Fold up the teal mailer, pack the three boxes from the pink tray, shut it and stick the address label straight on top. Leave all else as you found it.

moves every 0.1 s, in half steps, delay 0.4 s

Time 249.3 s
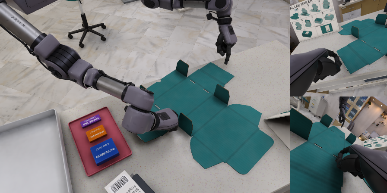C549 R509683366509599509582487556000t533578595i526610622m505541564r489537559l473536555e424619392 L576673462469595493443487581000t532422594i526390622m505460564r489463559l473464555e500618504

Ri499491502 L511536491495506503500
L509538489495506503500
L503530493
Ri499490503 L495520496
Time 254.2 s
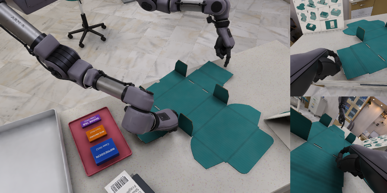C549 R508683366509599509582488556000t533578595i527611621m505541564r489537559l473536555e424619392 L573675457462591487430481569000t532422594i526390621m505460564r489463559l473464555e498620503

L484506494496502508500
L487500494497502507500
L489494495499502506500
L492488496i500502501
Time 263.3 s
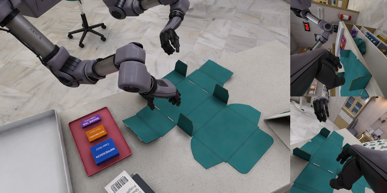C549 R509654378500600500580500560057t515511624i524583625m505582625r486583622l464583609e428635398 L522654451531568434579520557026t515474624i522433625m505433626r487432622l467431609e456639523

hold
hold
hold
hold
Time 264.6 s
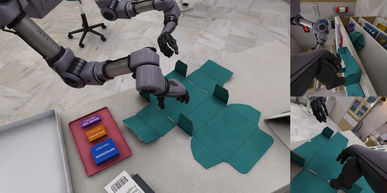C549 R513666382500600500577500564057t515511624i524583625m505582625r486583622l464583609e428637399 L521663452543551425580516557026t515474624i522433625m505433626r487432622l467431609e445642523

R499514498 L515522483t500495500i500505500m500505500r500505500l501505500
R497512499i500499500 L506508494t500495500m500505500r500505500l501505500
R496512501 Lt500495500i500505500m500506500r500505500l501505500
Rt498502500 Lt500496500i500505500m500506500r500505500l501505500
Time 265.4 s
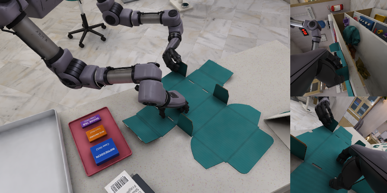C549 R514679383500600500577500563057t516510624i524582625m505582625r486583622l464583609e426639399 L527675443545543422582514556016t515469624i522438625m505439626r488438622l469437609e450642512

Rt497503500 Lt500495500i500505500r500505500l501505500
Rm500502501 Lt500494498i500503498m500502498r501506500l501506500
Lt501488495i500504497m500503497
Lt502482492i500506496m500504497r500503499
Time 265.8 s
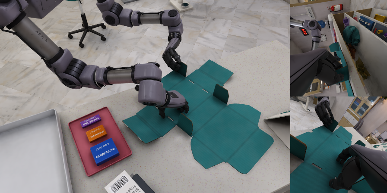C549 R514679383500600500577500563057t516510624i524582625m505582625r486583622l464583609e426639399 L527675443545544422582514556004t515464625i521444626m505446626r488444622l470443609e450642512

Rt497504500 Lr500503498
Rt497504500 Ll500502499
Lt502483494
Rt497504500 Lr500502499l500501500
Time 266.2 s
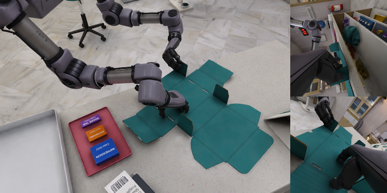C549 R514679383500600500578500563057t516510624i524582625m505582625r486583622l464583609e425639399 L527675443546544422582514556000t515463624i521449624m505449625r489450623l471449610e450642512

Rm500503501 L499498498501500502500m500503499l499500500
Rt497505500 L501492494509500511500
L505484489521500520500l499501500
L509480484528500524500
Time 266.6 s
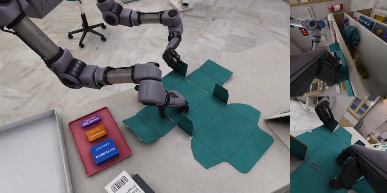C549 R514679383500600500578500563057t515510624i524582625m505582625r486583622l464583609e425639399 L527675443546544422582514556000t515462624i521449624m505449624r489450622l471450609e450642512

Rt497505500 L509478482529500526500l499501500
L512478478529500526500i500505499l499502499
L514480474529500526500l499502499
Rm500503501 L516480473529500526500l499502499
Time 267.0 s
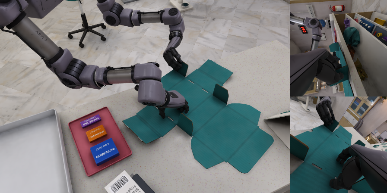C549 R514679383500600500578500563057t515511624i524582625m505582625r486583622l464583609e425639399 L528674443542552426581515557000t515462624i521448624m505449625r489450622l471450610e451642510

Ri500499501 L516482470531502525500l499501500
Rt499504500 L515486468533504524500l498501500
L517490467532504522500l499501500
Rt501504500i500501500 L517494467532506522500m500502499l499503499
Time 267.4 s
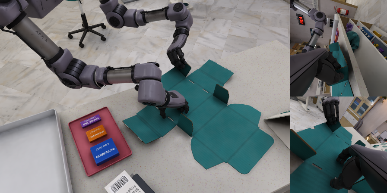C549 R514679383501600499578500563056t514511624i524582625m505582625r486583622l464583609e425639399 L530671440529576442577517561000t515463624i521449624m505450625r489450622l471450609e461637496

Rt501503500 L516498466532508522500i500503498l499503499
Rt502503500 L516502466530508521500l499503499
Ri500502500m500501500 L515506468529506519500l498502499
Rt503503500 L508508476522504514500r500503498l498502499
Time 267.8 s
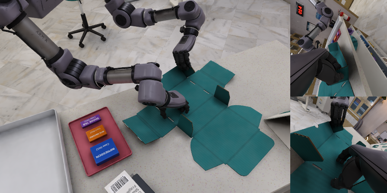C549 R515679382501600500578499563055t512512624i524581626m505583626r486583622l464583609e425639399 L534669436514591462577515563000t515463624i521450624m505450625r489450622l471449610e472627484

Rt503502500 Li500505499r500504498l498502499
Ri500503499 L493506493l498501500
Rt503502500 Ll498500500
Rt504502500 Lt500484494l498501500
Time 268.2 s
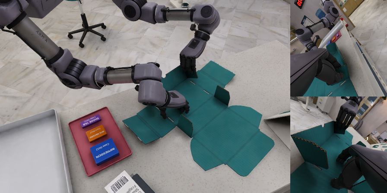C549 R515679382501600499577500563055t513512624i524581626m505583625r486583622l464583609e425639399 L537668431499598483578512561000t516462624i521448624m505449625r489449622l471449609e485611474

R494504502t504499500i500502500m500503500r500502500l500502500 Ll498502499
R494486499t504498501m500504501r500503500l500501501 Ll498502499
R495468496501502502500t503497501l500501501 Ll498501500
R499454491t499497500m500501500l500501500
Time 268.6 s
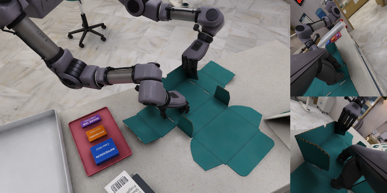C549 R515679382501600499577500564056t513512624i524583625m505583625r486583622l464583609e426639399 L538668431497599485578511561000t516462624i521448625m505449625r489449622l471449609e485610473

R506444487503502501500t498504499i500496500m500497499r500497500l501497500 Li499507497r500502499l500499500
R514426474510500501500t498508499i499493500m500493499r501493500l501494500
R525420455518500502500t499510500i499490501m500490500r501490500l502491500
R538440434526498507500t500511500i499490500m500489500r501489500l502491500
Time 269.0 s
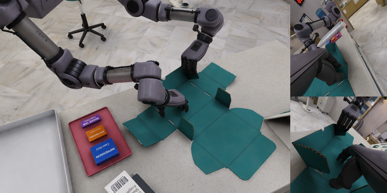C549 R514674382500600500578500563061t517510625i524585625m505587626r486585622l464585610e426638399 L537669430497599484578512561000t516461624i521447625m505449625r489450621l471449609e485610473

R544470422533500509500t500510500i499489500m500489500r501489500l502490500
R548494417534502511500t500502500i500495500m500495500r500495500l501497500 Lt500486495l500499500
R543508428529502512500t500502500i500496500m500495500r500496500l501497500
R526508456519502507500m500499500l500498500
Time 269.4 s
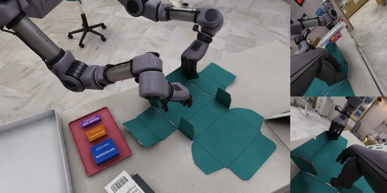C549 R518660376499600509578495563045t515518624i523576626m505578625r487577622l466577610e434633384 L537669430497599484578512561000t516460623i521447625m505449625r489451621l471449609e485610473

Rt501512497i499493498m500497499
Rt500501500i500499500m500498500
Rt500504499i500498500m500498500
Rt501511497i500495499m500496499
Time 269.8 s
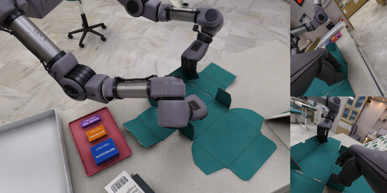C549 R527658361490595531579488561030t515524624i522568625m505570625r487568622l467570610e445618368 L537669430498599484578512562000t516460623i521447625m505448625r489450621l471448609e485610473

Rt500498501i500502500m500500501
R499502498m500501501
Lt499486495i499508497l500499500
R501500497
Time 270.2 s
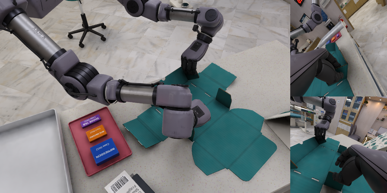C549 R527658360491594532579487560023t515529623i522565625m505567625r487567622l467569610e445618368 L537669430497599484578512561000t516460624i521447625m505448625r489451621l471448609e485610473

R501500497
hold
Lt499486495i499509496l500499500
R500512493
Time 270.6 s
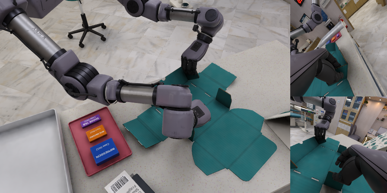C549 R527659360491594532579487560024t515528624i522567625m505567626r487567622l467569610e445618368 L537669430497599484578512561000t516460624i521447625m505448625r489451621l471448609e485610473

R500534478
R501550476
R501552487 Ll500499500
R501540497
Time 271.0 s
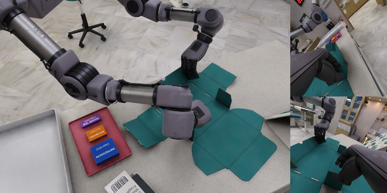C549 R528660360491594532579487560025t515527624i522567625m505567626r487567622l467569610e445617367 L537669430497599484578512561000t516460624i521447625m505448625r489451621l471446609e485610473

hold
R499504498
Lt498486495l500499500
Rt500504500i500498501m500496500r500496500l501496500
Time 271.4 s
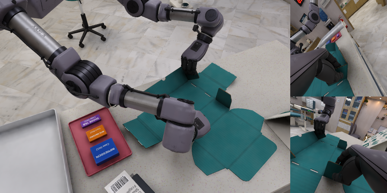C549 R528669357490594532579487560025t515527624i522567625m505567626r487567622l467569610e447614366 L537669430497599484578512562000t516460624i521447625m505448625r489450621l470446609e485610473

R500500500t500505500i500496501m500494500r500495500l501494500
Rt500505500i500495500m500494500r500495500l501494499
Rt500505500i499493500m500494500r500495500l501493499 Lm500503499l500499500
Rt500504500i499493500m500494500r500495500l501494500
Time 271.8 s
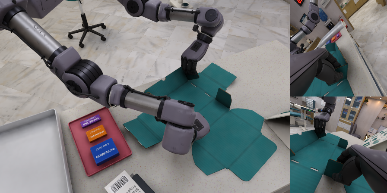C549 R528670356491594532579487560024t515528624i522567625m505566626r487567622l468568610e448614366 L537669430497599484578512562000t515460624i521447625m505448625r489450621l470445609e485610473

Rt500504500i499494500m500494500r500495500
Rt500504500i499493499m500494499r500494500l501496500
Rt499505500i499493499m500494499r500494500l501495500 Lm500504499l500499500
Rt499505500r501494500l501495500
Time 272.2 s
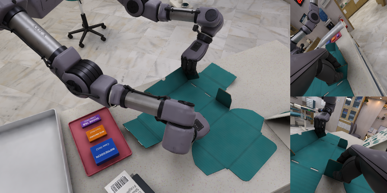C549 R528670357491594532579487560010t515534624i522559626m505558626r488560622l469559609e448614366 L537669430497599484578512562000t515460624i521447625m505448625r489450621l470444609e485610473

Rt500506498i500498499m500499499r500495500l501495500
Rt502518492i499492496m500496497r500497499l501496500
Rt504529486i499487493m500493496r500494497 Ll500499500
Rt505531484i499485493m500492496r501493497
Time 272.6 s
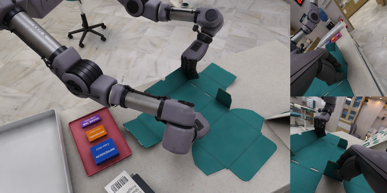C549 R528670357491594532579487560001t515537625i521553626m505553626r489554622l470554609e448614366 L537669430497599484578512562000t515460624i521447625m505448625r489450621l470443609e485610473

Ri499484493r500494497l500499500
Rm500492496
Rt504529486r501493497
R502500499500502500500r500494497 Lm500504498r500501499l500499500
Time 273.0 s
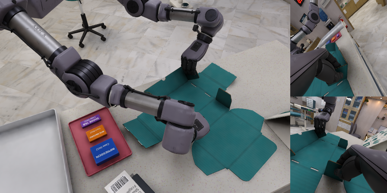C549 R528670357491594532579487560000t515540624i521552625m505552625r489552622l471550610e448614366 L537669430497599484578512562000t515460624i521447625m505448626r489450621l470442609e485610473

hold
hold
R489500509498500497500 L498506497500502500500
R477498523495500496500 L498508497499504498500r500501500l500499500
R468502531495500496500 L496512498499502498500
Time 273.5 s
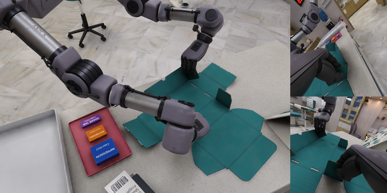C549 R528670357491594532579487560000t515540624i521552625m505552625r489553622l471549610e448614366 L537669430497599484578512562000t515460624i521447625m505448626r489450621l470441609e485610473

R471500532494500494500 L496518498
R477498527489500488500 L495520496500498500500
R482498527483498482500t506529485i499482491r500498499 Lt500486495i500507498r500503498l500499500
R483498526479496480500 L490520499500496500500
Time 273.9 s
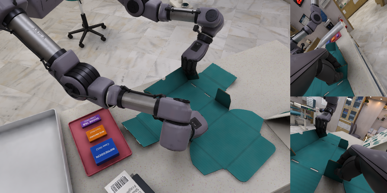C549 R525670359493595529579488560000t515540624i521553625m505552625r489551621l471549610e441622369 L537669430498599484579512560000t515460624i521447625m505448626r489449621l469441609e485610473

R486496526478496478500 L489518498
R486496526476496475500 L487518499502496503500
R486498526475494473500 L487516499503494505500t502485494i500505498r500502499l500499500
R487500528474494472500 L486516500503494505500
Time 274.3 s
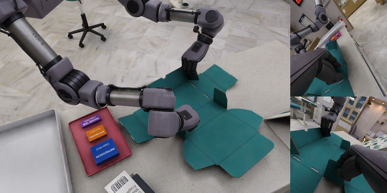C549 R521669362502598518577487562000t515540624i521553625m505551624r489550621l471549610e431631374 L538669429499599483579511561000t514461624i521448625m505448625r489448621l469440609e485611473

R489502527474494472500 L484516501503494505500
R495504525476490475500 L485516503504492507500t504484494i500503499l500499500
R500506522479488476500 L485514503504490507500
R503508519480486477500t503530486m500495498r500499500 L487512502504490507500t505483494i500501499
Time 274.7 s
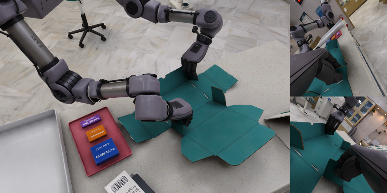C549 R519667364517599501574487566000t516539624i521553625m505551624r489550621l471549610e424637381 L537670429499599484577511563000t513462624i521449625m505448625r489447621l469439609e484612473

R501510519482486476500 L484514501504490507500
R501512519483486478500 L484514501504490507500t505483494l500499500
R499514517483486478500 L484514501503488508500
R506516516484486477500 L487512502504488509500t505483494
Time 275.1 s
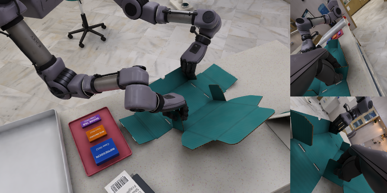C549 R519667367537591482566487574000t516539624i521553625m505550624r489550621l471549610e416642391 L536670430497599487572511568000t513463624i521450624m505448625r489446622l469438609e482614473

R509516513484484477500 L491512501506488508500t505483494i500501500r500505498
R513518513486484478500 L494512499504488507500l500499500
R513518513486484478500 L494512499503488508500
R511518512487482477500 L493510500503488508500i500503499
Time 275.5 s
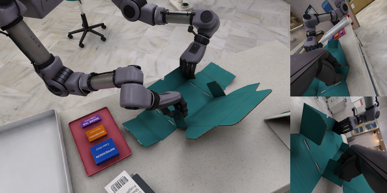C549 R520667369553581474558488581000t515539624i521553625m505550625r489550621l471549610e411643395 L534671430494599489567512574000t513463624i521450624m505448625r489445622l469437609e480616474

R512520511488482479500 L493510500504488507500
R516518509494484487500 L494510499503488505500
R518516509499486496500 L500510500502488506500
R520516508503486501500 L502510499502488506500
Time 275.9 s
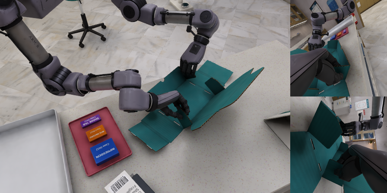C549 R524668370568567471547490588000t515539624i521553625m505551625r489550621l471549610e409644396 L534671430491599492560512579000t515462623i521449624m505448626r489446621l468436609e480616474

R520516508504484502500t506530485m500494496 L503510498502488506500
R520516508504484502500 L503510498502488506500
R518518509504486502500 L506510498502490506500
R517522511504488502500 L511510498501492502500t502485495m500506497l500499500
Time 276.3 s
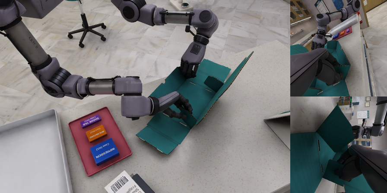C549 R528670371576560474538491592000t514539624i521553625m505551625r489550621l471549610e411643393 L534671430488599493553513584000t515462623i521449625m505448626r489446621l468436609e480617475

R515524512 L516510499500494500500
R509520511502494503500t509530486 L512508499
Rt506530485i499483492r500497499
Lt498487496i500506498
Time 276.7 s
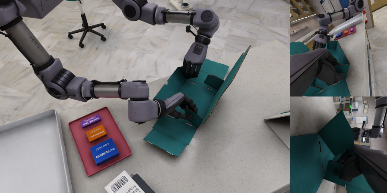C549 R532671371578560480531491595000t513539623i521553625m505551624r489550621l471549610e415642389 L535671430485599493547513587000t516461623i521448625m505448626r489446621l468436609e482615475

L502506499500498500500
hold
L500506500t499483493i499507497m500507496
R499518510504496502500 L495508503499498498500t500473487i499512494m500510494r500504498
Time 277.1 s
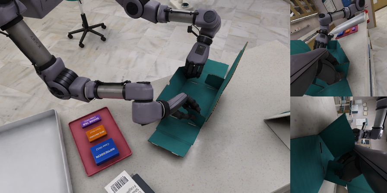C549 R534671371578560482528491595000t513539623i521554625m505551624r489550621l471549610e418641389 L537671430485599493545513588000t518460623i521447625m505448626r489447621l468435609e484613476

R498516511503496505500 L486508507498496497500t501472486i499513494
R495516511503498505500 L479506509499494496500m500510495
R496514512504498507500 L473508511
R494510509 L473508511499496498500
R494508509504496507500t507529486m500492496r500496498 L475508509499494498500
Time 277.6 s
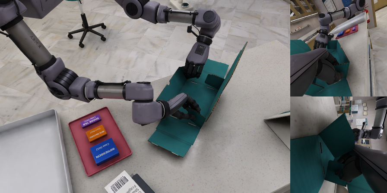C549 R534671371578560483528491595000t512540623i521554625m505551624r489550621l471549610e418641388 L537671430485599493545513589000t517460624i521448625m505448625r489447621l468435609e483614476

R491508508504498507500 L473508511499494498500
R490508507504500507500 L473508511499496498500
R492508506
L491506504
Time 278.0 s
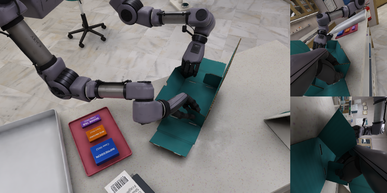C549 R534672372576563483529490595000t512540623i521554625m505552625r489551622l471549610e418641389 L533671432489599491542513590000t516460623i521448625m505448625r489448620l468435609e474624478

R496508505501498504500 L494506502
hold
hold
R493512500501502502500 Lt501473487i499514494r500501500
